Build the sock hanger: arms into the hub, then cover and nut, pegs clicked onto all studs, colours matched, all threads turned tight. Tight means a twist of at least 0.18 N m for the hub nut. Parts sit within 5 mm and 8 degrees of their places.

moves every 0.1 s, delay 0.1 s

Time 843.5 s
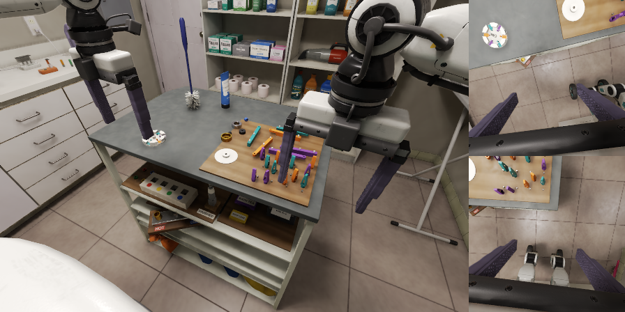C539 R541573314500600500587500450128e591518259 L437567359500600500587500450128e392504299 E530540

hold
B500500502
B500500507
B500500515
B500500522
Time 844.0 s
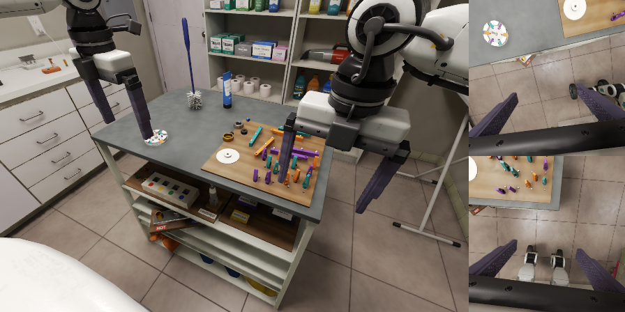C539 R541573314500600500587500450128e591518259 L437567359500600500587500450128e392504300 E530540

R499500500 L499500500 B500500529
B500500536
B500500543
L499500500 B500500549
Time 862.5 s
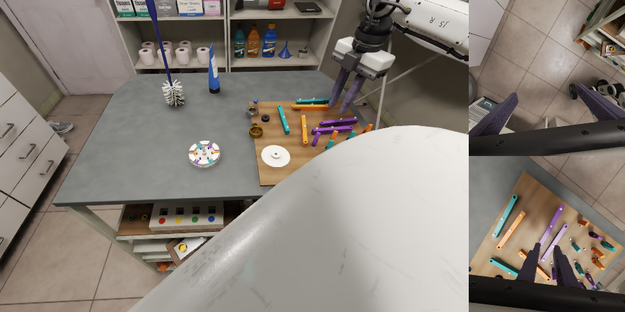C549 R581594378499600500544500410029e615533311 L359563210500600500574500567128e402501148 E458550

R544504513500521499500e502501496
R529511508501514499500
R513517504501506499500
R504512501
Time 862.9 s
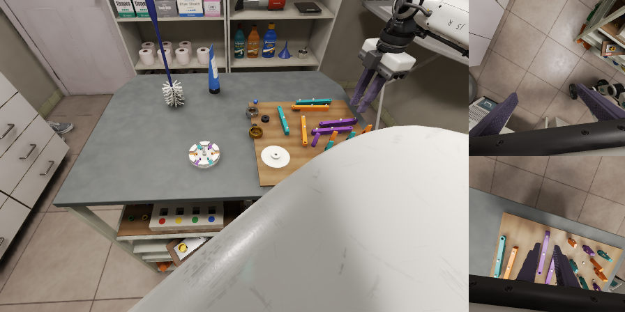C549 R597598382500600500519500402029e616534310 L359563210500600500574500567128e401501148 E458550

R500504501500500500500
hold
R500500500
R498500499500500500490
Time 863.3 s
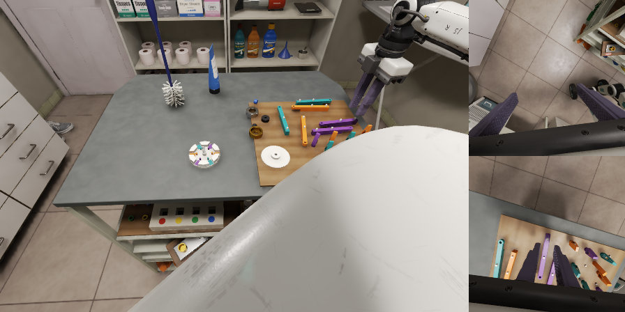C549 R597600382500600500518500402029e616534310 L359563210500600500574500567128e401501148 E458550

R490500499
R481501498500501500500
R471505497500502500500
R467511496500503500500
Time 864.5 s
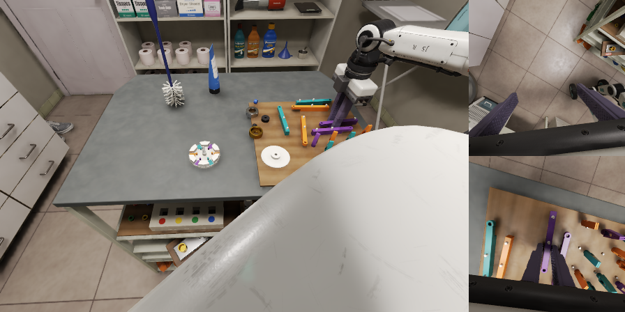C549 R583613380500600500515500401019e614533313 L359563210500600500574500567128e401501148 E458550

R500500500500500500482
hold
hold
hold
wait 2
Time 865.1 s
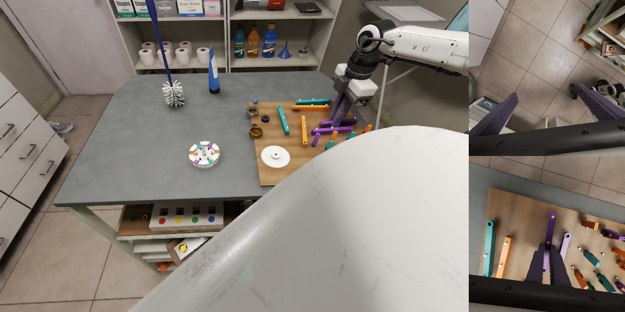C549 R583613380500600500515500401011e614533313 L359563210500600500574500567128e401501148 E458550

R500498500
R498489500
R493480499501498500500
R477479496500493500500
R461483493500489500500
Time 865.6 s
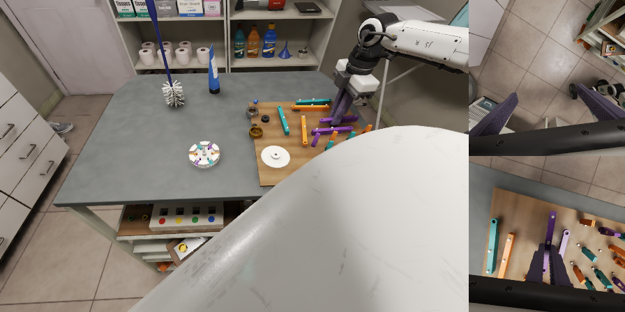C549 R582608380500600500516500401011e614533312 L359563210500600500574500567128e401501148 E458550

R451491492500486500500
R447497491499485500500
R446499490499485500500
R446499490500485500500
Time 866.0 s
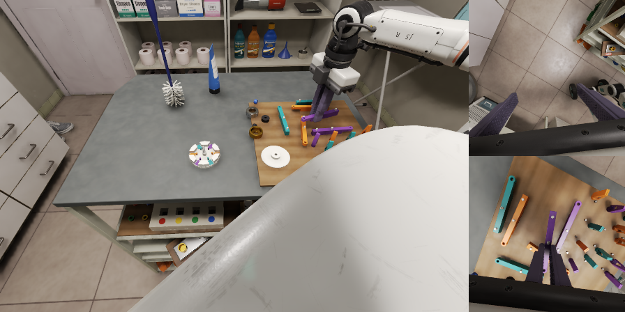C549 R562604377500600500536500407011e609532319 L359563210500600500574500567128e401501148 E458550

R446500490500485501500
R446500490500485501500e474499523
R446499491500485500500e470496524 Le500499500
R446499491500484500500e467496523
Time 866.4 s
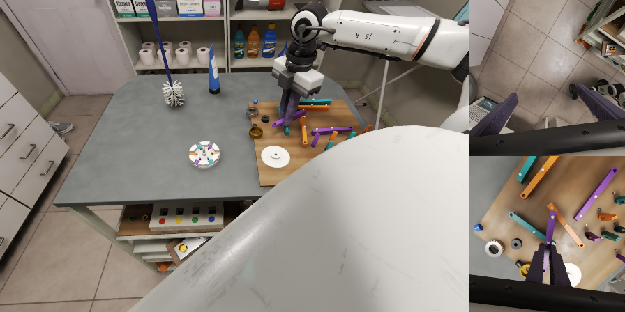C549 R538604372500600500556500417011e599533329 L359563210500600500574500567128e401501148 E458550

R446499491500484501500e465496521
R447500490500485501500e463498520
R447499491500485501500
R447500491500485500500
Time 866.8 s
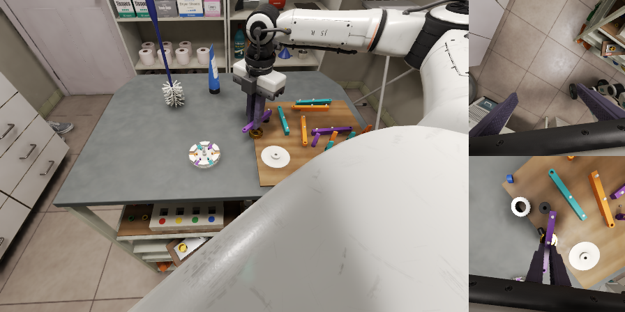C549 R514603368500600500574500433011e583531339 L359563210500600500574500567128e401501148 E458550

R448502491500485500500
R453505492500487501500
R469513495500492501500
R486518497501496501500
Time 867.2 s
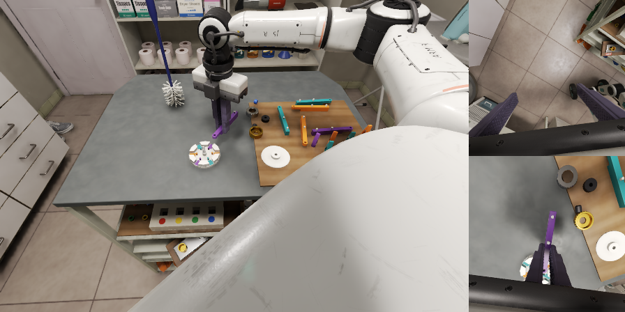C549 R491604364501600500587499451011e564531345 L359563210500600500574500567128e402501148 E458550

R496513499
hold
hold
hold
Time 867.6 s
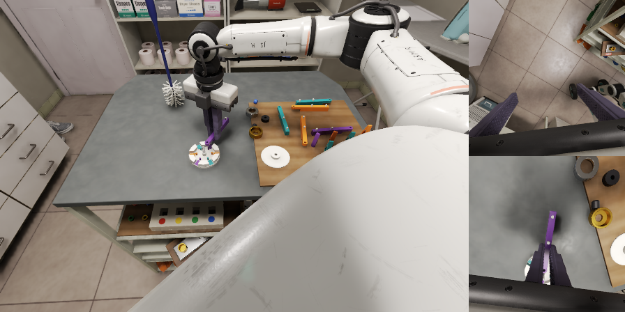C549 R487609364500600500589500455011e560534346 L359563210500600500574500567128e401501148 E458550

R501504501
R501509501
R501511501
R501509500
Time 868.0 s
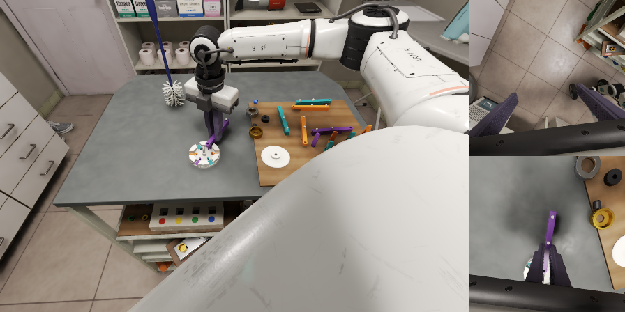C549 R488612364500600500589501454011e560534346 L359563210500600500574500567128e401501148 E458550

R500508500
R500508500
hold
hold
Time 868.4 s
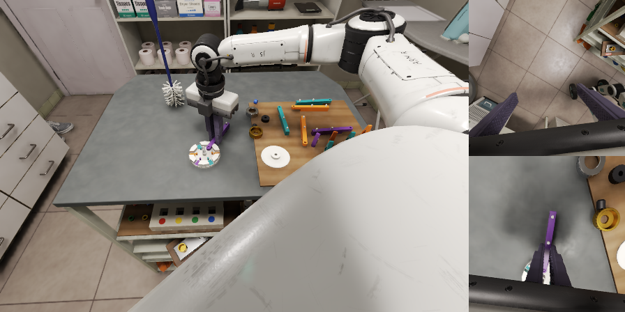C549 R488615364500600500589501454011e560536346 L359563210500600500574500567128e402501148 E458550

R500501500500500499514
hold
R500501500500500500500
hold
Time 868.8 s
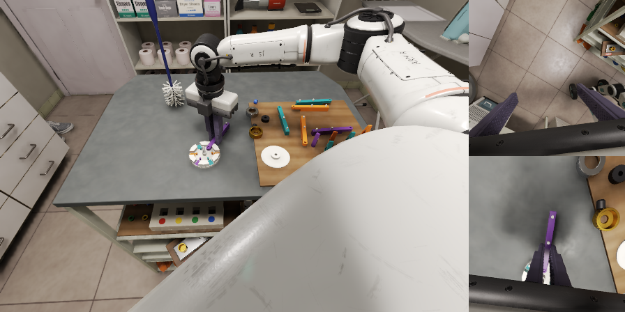C549 R488615364500600500589500454015e560536346 L359563210500600500574500567128e402501148 E458550

hold
hold
R500498500
R500491500
R501481500500500500493
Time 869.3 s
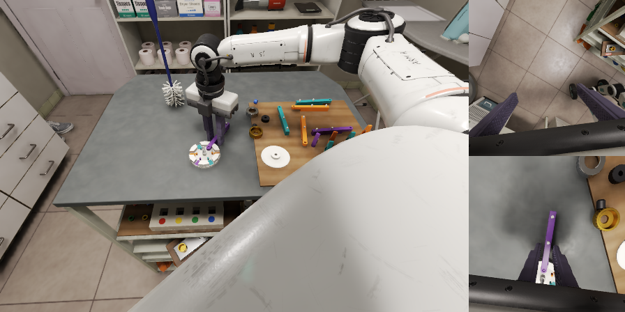C549 R488615364500600500589500454025e560536346 L359563210500600500574500567128e402501148 E458550

R507472500500499500500e509486499 Le500500500
R516469501500498500500
R531479502500496500500
R544491503500494500500
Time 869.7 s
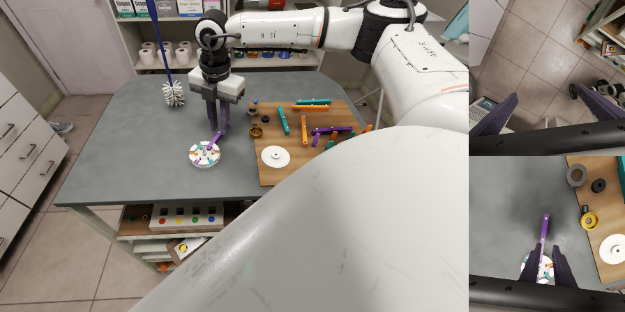C549 R493603364499600501590501457018e564531345 L359563210500600500574500567128e402501148 E458550

R549497503499494500500
R549499503499494499500
R549499502500493499500
R550499502500493499500
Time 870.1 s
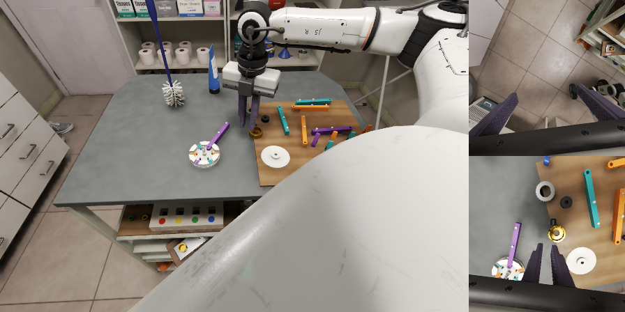C549 R514601365500600500594500465018e583531339 L359563210500600500574500567128e401501148 E458550

R550499503500494499500
R549499503500494500500
R549499503499494500500
R549500502499494499500
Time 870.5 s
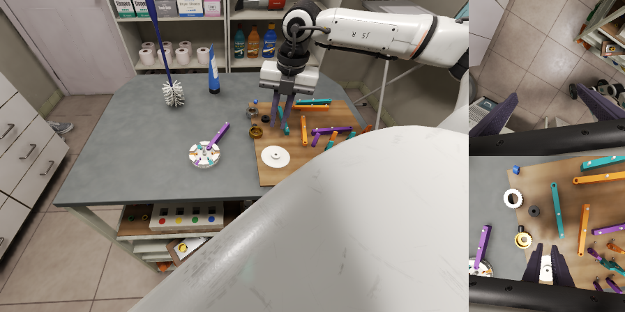C549 R537601366499600501597501475018e600532328 L359563210500600500574500567128e402501148 E458550

R546503502500494499500
R539509502500495499500
R525517502500497500500
R511523501
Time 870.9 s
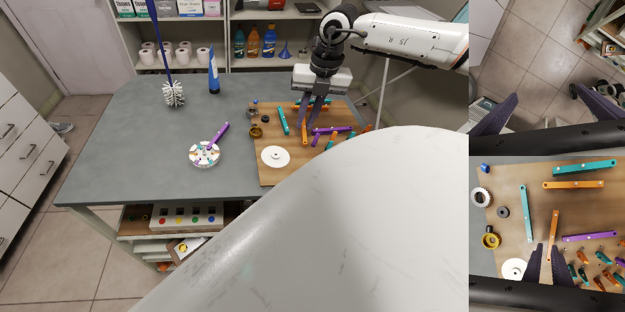C549 R555604367500600500599500483018e610533318 L359563210500600500574500567128e401501148 E458550

R503523501500499499500
R500519500
R499511500
hold
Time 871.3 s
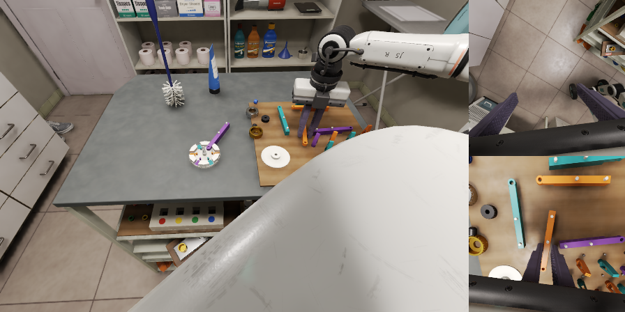C549 R557613367500600500599500484018e611533317 L359563210500600500574500567128e402501148 E458550

hold
hold
R500500500500500500482
hold
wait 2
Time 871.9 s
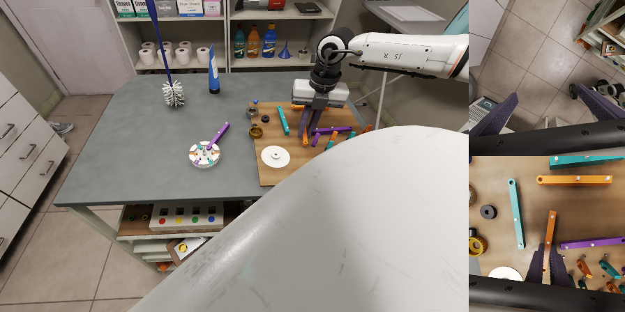C549 R557613368500600500599500484011e611533317 L359563210500600500574500567128e402501148 E458550

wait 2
R499495499500501500500
R498486499
R490480497500507500500
R476479493500516500500
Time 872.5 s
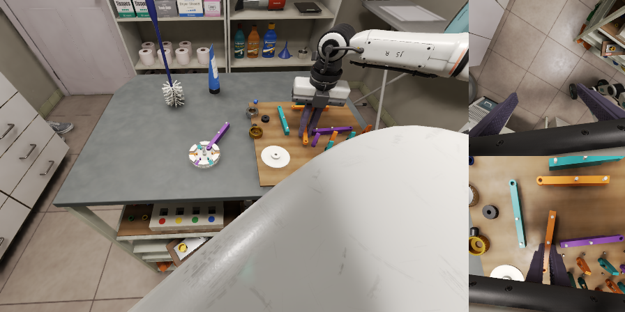C549 R556610367500600500599500483011e611533317 L359563210500600500574500567128e401501148 E458550

R463484490500523500500
R456493488500528500500
R454498487500530500500
R453499486500531501500
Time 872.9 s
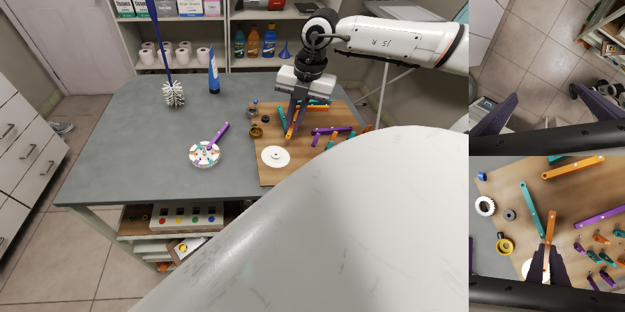C549 R542603363500600500588500453011e605533323 L359563210500600500574500567128e402501148 E458550

R453499486500531501500e472496523 Le500500500
R453500486500531501500
R453499487500531501500
R454500486499531501500
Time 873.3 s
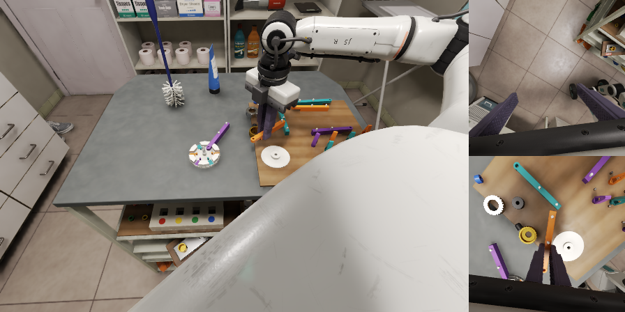C549 R521603357500600501557500418011e592531334 L359563210500600500574500567128e402501148 E458550

R455501487500530501500
R458504488500528500500
R468510491500522500500
R483516495500512501500
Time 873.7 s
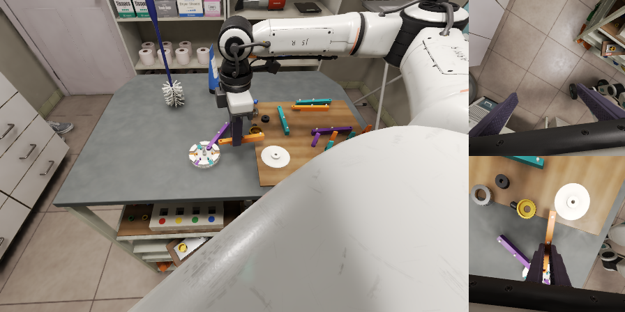C549 R501604352501600500515500401011e575531342 L359563210500600500574500567128e402501148 E458550

R495515498
R499507500
hold
hold
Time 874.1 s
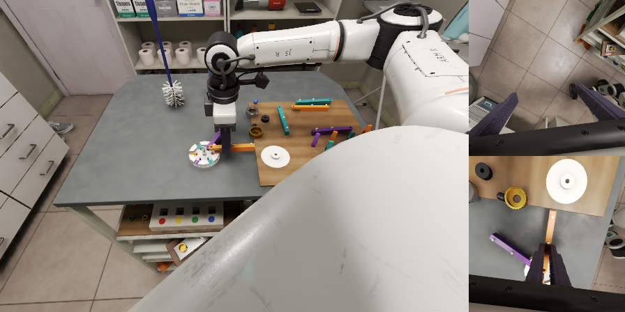C549 R496609350500600500505500400011e571533343 L359563210500600500574500567128e401501148 E458550

hold
R501505500
R501509500500501500500e499498501
R500510500e498499500
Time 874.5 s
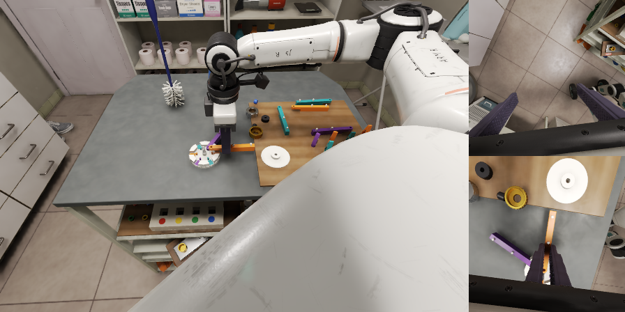C549 R496610350500600500505500400011e571534343 L359563210500600500574500567128e401501148 E458550

R500508500
R500509500
R500508501
hold
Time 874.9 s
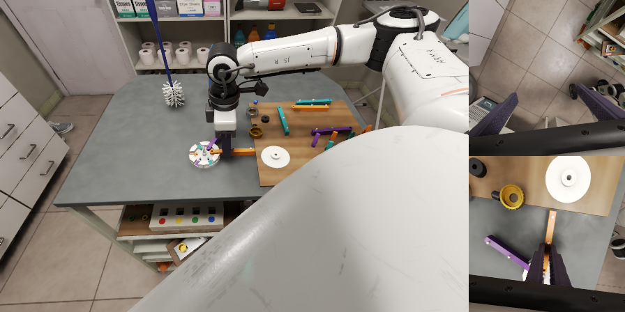C549 R496614350500600500504500400011e570534344 L359563210500600500574500567128e401501148 E458550

hold
R501501500500500500514
hold
hold
hold
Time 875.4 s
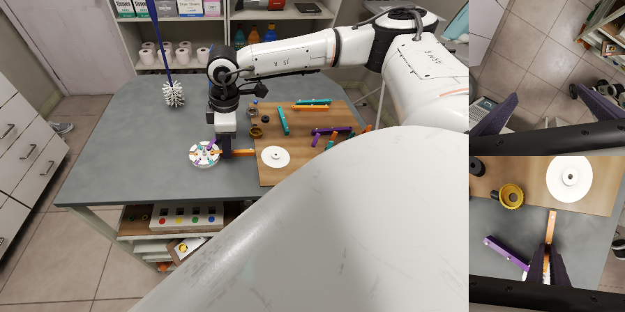C549 R497615350500600500504500400015e570534344 L359564210500600500574500567128e401501148 E458550

hold
hold
R499498499
R499489500
R501479501500500500493
